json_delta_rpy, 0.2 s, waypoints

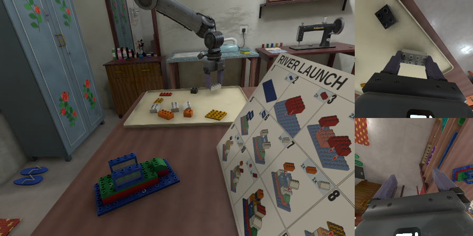R 280 -146 211, 0 0 -100, 0 100 0, 94. L -21 652 49, 0 0 -100, -15 99 0, 62. Base. Camera 809 172 351, -85 28 -45, 35 93 -9

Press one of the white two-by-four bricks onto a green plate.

{"right": {"position": {"x": 0.4, "y": -0.1, "z": 0.0}}, "left": {"position": {"x": 28.0, "y": -33.4, "z": 10.0}, "rotation": {"roll": -0.5, "pitch": 0.1, "yaw": -5.5}, "grip": 0.55}, "base": {"forward": 0.1, "left": 0.0, "turn_left": 0.0}}
